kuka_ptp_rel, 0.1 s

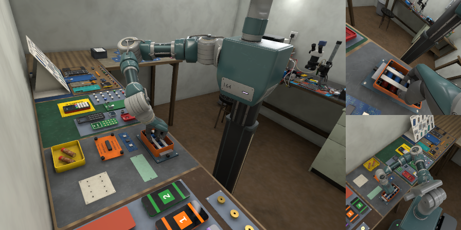R joints 78 57 -103 116 -77 84 71, 328 -186 40, 9 -6 -99, -97 24 -10, 5, tips 16 33 124, 16 60 125, 7 45 63, -10 43 56, -22 41 51. Torso joints 743. Base. Camera 792 325 591, -64 -57 -52, -70 71 8

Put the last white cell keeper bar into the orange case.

PTP_REL {A1 0.05, A2 -0.07, A3 0.04, A4 0.03, A5 0.07, A6 0.04, A7 0.10}
GRIP(9.9)
SET_thumb({thumb_x 0.0, thumb_y -1.7, thumb_z 0.3})
